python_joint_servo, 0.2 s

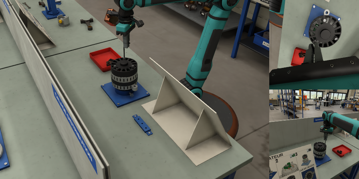R joints -6 -18 107 0 92 47, 463 42 253, -1 0 -100, 66 75 0, 5. Base. Camera 765 1186 894, -23 -76 -61, -96 29 -1
arm.servo_j([-0.102, -0.318, 1.864, 0.002, 1.601, 0.828])
arm.gripper.move(0.005)
base.move(0.000, 0.000, 0.000)

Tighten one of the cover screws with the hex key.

arm.servo_j([-0.106, -0.313, 1.862, 0.004, 1.597, 1.199])
arm.gripper.move(0.000)
